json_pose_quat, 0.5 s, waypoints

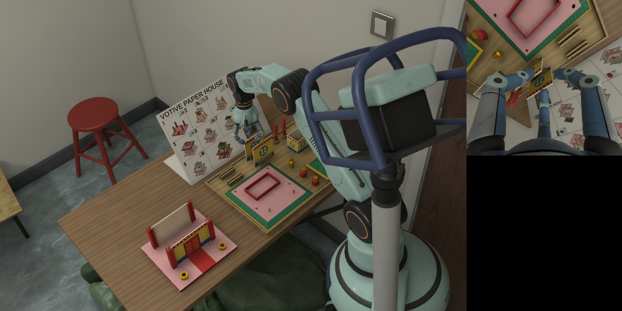R 459 -405 170, -4 1 -100, 98 -17 -4, 39, tips 0 -27 147, 24 14 147, -23 14 146. Base. Camera -25 841 1376, 29 -66 -69, -94 -32 -10
{"arm": {"position": [0.459, -0.405, 0.170], "rotation": [0.014, -0.765, -0.643, 0.011], "gripper": 0.039, "thumb": [0.000, -0.027, 0.147], "index": [0.024, 0.014, 0.147], "middle": [-0.023, 0.014, 0.146]}, "base": [0.000, 0.000, 0.000]}

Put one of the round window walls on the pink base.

{"arm": {"position": [0.433, -0.462, 0.142], "rotation": [0.016, -0.865, -0.501, 0.013], "thumb": [0.000, -0.028, 0.147], "index": [0.025, 0.015, 0.146]}}
